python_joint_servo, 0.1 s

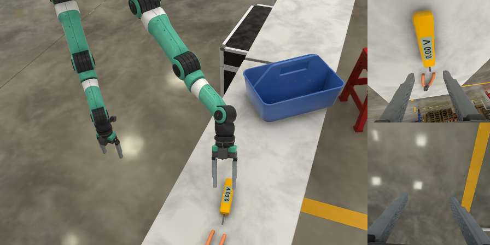R joints -43 35 19 0 -54 43, 270 55 624, 0 0 -100, 0 100 0, 80. L joints 57 55 24 29 -52 -62, 410 660 849, 59 19 -79, -17 98 11, 55. Torso joints 266. Base. Camera 1117 922 1894, -63 -35 -70, -41 91 -9
right.servo_j([-0.753, 0.607, 0.334, 0.001, -0.940, 0.752])
right.gripper.move(0.080)
left.servo_j([0.996, 0.961, 0.427, 0.514, -0.908, -1.080])
left.gripper.move(0.055)
torso.move(0.266)
base.move(0.000, 0.000, 0.000)

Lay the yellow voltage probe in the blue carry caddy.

right.servo_j([-0.754, 0.609, 0.329, 0.000, -0.938, 0.754])
left.servo_j([1.011, 0.969, 0.413, 0.528, -0.900, -1.101])
